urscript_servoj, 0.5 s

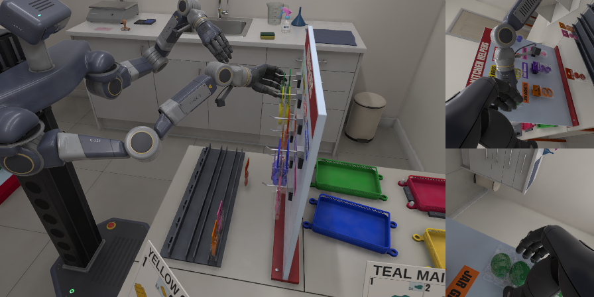R joints -22 90 -45 34 39 -42 -67, 723 213 337, 93 0 -36, -1 100 -3, 54, tips 15 11 124, 21 81 125, 4 79 126, -13 80 121, -28 79 109. L joints 71 91 -39 82 -70 85 120, 501 341 382, 60 0 -80, -30 93 -22, 64, tips 15 -7 125, 21 -86 126, 4 -86 125, -12 -86 122, -27 -89 109. Torso joints 450. Base. Camera 705 -726 788, -15 78 -60, 98 18 0
servoj([-0.3802, 1.5789, -0.7864, 0.5968, 0.6786, -0.7396, -1.1707]) # right
rq_move(112) # right
set_thumb([0.015, 0.011, 0.124]) # right
set_index([0.021, 0.081, 0.125]) # right
set_middle([0.004, 0.079, 0.126]) # right
set_ring([-0.013, 0.080, 0.121]) # right
set_little([-0.028, 0.079, 0.109]) # right
servoj([1.2383, 1.5924, -0.6889, 1.4386, -1.2266, 1.4895, 2.0933]) # left
rq_move(86) # left
set_thumb([0.015, -0.007, 0.125]) # left
set_index([0.021, -0.086, 0.126]) # left
set_middle([0.004, -0.086, 0.125]) # left
set_ring([-0.012, -0.086, 0.122]) # left
set_little([-0.027, -0.089, 0.109]) # left
set_torso([0.450])
set_base([0.000, 0.000, 0.0000])

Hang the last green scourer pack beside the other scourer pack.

servoj([-0.3323, 1.5373, -0.8385, 0.7658, 0.6296, -0.8051, -1.0441]) # right
rq_move(86) # right
set_thumb([0.014, 0.007, 0.124]) # right
set_index([0.021, 0.085, 0.125]) # right
set_middle([0.003, 0.086, 0.126]) # right
set_ring([-0.013, 0.085, 0.122]) # right
set_little([-0.027, 0.085, 0.109]) # right
servoj([1.2386, 1.5920, -0.6889, 1.4395, -1.2267, 1.4893, 2.0936]) # left
rq_move(87) # left
set_middle([0.004, -0.085, 0.125]) # left
set_ring([-0.012, -0.087, 0.122]) # left
set_base([0.000, 0.000, -0.0001])
